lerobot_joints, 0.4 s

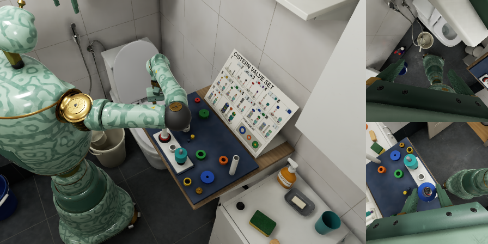R joints 109 71 -109 123 -140 145 134, 293 -385 189, -38 -30 -88, -64 77 1, 43. L joints 135 38 -113 84 162 -121 83, 478 246 392, 0 0 -100, 0 -100 0, 110. Torso joints 420. Base. Camera -319 -826 1115, 53 30 -79, 50 -87 1
{"right_j1.pos": 109.0, "right_j2.pos": 71.0, "right_j3.pos": -109.3, "right_j4.pos": 123.1, "right_j5.pos": -139.5, "right_j6.pos": 144.8, "right_j7.pos": 134.5, "right_grip.pos": 39, "left_j1.pos": 135.0, "left_j2.pos": 38.3, "left_j3.pos": -112.7, "left_j4.pos": 83.7, "left_j5.pos": 162.3, "left_j6.pos": -121.2, "left_j7.pos": 82.9, "left_grip.pos": 100, "t1.pos": 419.9, "forward.pos": 0.0, "left.pos": 0.0, "turn_left.pos": 0.0}

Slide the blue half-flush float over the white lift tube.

{"right_j1.pos": 103.3, "right_j2.pos": 68.7, "right_j3.pos": -109.7, "right_j4.pos": 115.1, "right_j5.pos": -134.5, "right_j6.pos": 141.1, "right_j7.pos": 129.7, "right_grip.pos": 35, "left_j1.pos": 135.0, "left_j2.pos": 38.3, "left_j3.pos": -112.7, "left_j4.pos": 83.8, "left_j5.pos": 162.3, "left_j6.pos": -121.3, "left_j7.pos": 82.9, "left_grip.pos": 100, "t1.pos": 419.9, "forward.pos": 0.1, "left.pos": 0.0, "turn_left.pos": 0.0}
